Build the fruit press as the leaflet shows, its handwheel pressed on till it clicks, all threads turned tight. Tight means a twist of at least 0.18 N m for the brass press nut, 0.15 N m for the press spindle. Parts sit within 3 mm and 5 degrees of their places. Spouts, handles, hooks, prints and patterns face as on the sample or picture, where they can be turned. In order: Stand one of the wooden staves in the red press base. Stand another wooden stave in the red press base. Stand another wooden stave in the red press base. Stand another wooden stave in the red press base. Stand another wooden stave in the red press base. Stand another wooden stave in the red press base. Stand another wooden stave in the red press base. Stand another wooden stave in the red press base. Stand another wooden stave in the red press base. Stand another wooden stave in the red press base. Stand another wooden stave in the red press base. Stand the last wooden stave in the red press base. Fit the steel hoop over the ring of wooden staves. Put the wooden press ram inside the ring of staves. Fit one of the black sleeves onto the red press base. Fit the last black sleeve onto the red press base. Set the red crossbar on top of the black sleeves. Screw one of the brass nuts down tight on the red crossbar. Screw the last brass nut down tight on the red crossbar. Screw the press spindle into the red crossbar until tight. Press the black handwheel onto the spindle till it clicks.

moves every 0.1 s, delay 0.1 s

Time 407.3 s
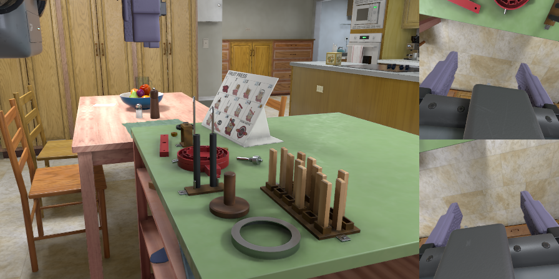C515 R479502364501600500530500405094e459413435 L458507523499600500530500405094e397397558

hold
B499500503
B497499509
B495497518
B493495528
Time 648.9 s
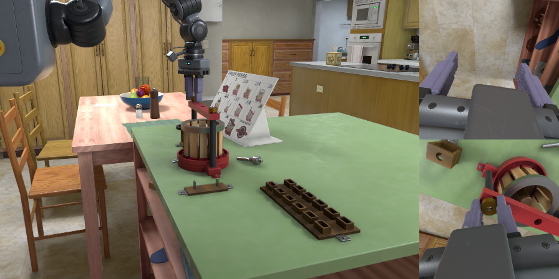C515 R488550544500600500580500440025e434431568 L326525583500600499599500515094e282415528

hold
R500500500500496499500
R501500499500477500500
R500500500500456500500
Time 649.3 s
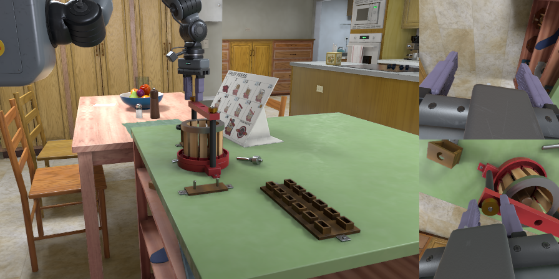C515 R488550545500600500581500442034e434431568 L325525583500600499599500515094e282415528

R500500500500447500500e498506507
R500500500500445500500
R500500500500445501500
R500500500500445501500
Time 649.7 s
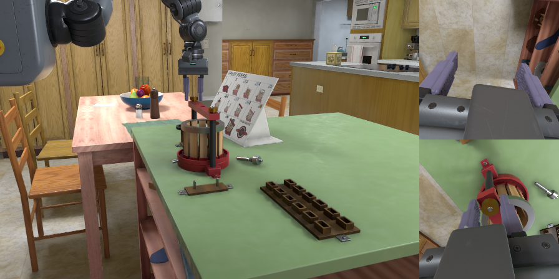C515 R488550545500600500599500511034e433434571 L325524583500600499599500515094e282415528

R500500500500446500500
R500500500501446500500e499506505
R500501500501445500500
R500500500500445500500
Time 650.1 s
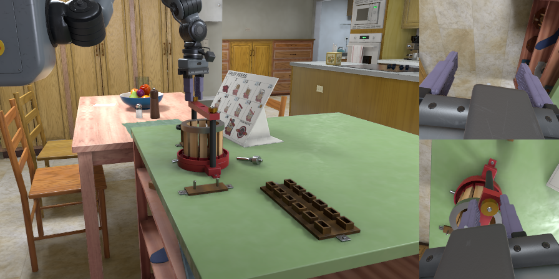C515 R488550545500600500559500581034e433438574 L325525583500600499599500515094e282415528

R500500500500445500500
R500500500500445501500e500506505
R500500499500445501500
R500500500501445500500
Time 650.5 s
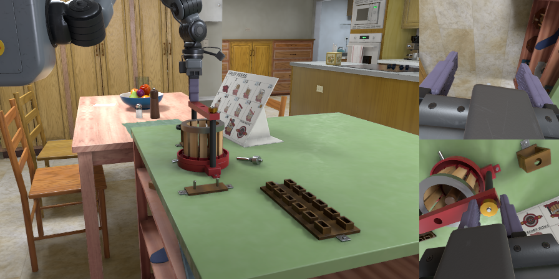C515 R488550545500600500480500598034e432441577 L325524583500600499599500515094e282415528

R500500500501446500500
R500500500500446500500
R500500500500445500500e499507504
R500500500500445501500
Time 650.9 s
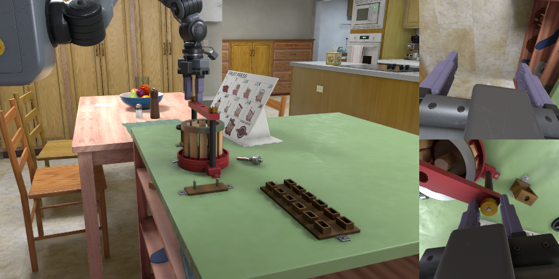C515 R488550545500600500414500552034e432445580 L325525583500600499599500515094e282415528

R500500500500445501500
R500500500500445500500
R500501500501446500500e500506504
R500501499500445501500
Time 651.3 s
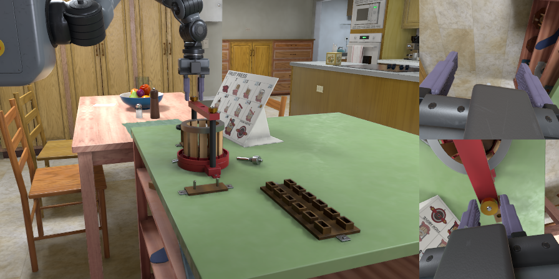C515 R488550545500600500404500471034e431449582 L325525583500600499599500515094e282415528

R500500500500445501500
R500500500500445500500
R500500500501445500500e500505503
R500500500500449501500
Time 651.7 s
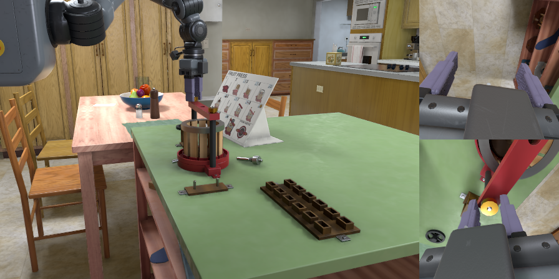C515 R488550545500600500457500410034e431453584 L325525583500600499599500515094e282415528

R500500500500469501500
R500500500500489500500
hold
R500500500500500500492
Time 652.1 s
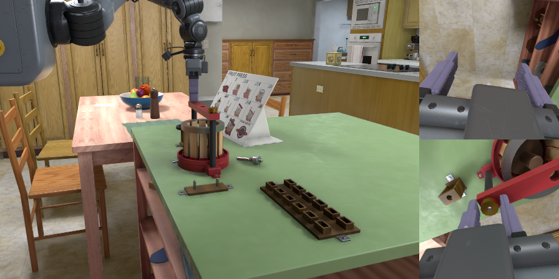C515 R488550544500600500504500400034e432454585 L325525583500600499599500515094e282415528

hold
hold
hold
hold
R500500500500500500492
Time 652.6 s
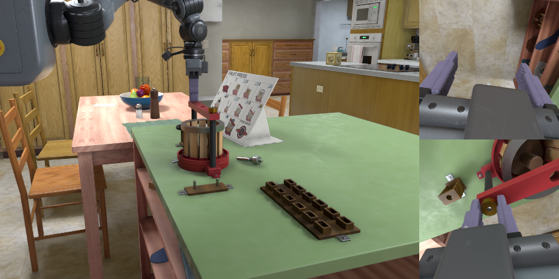C515 R488550544500600500505500400026e432454585 L325525583500600499599500515094e282415528

hold
hold
R500500500500504500500
R500500500500524500492
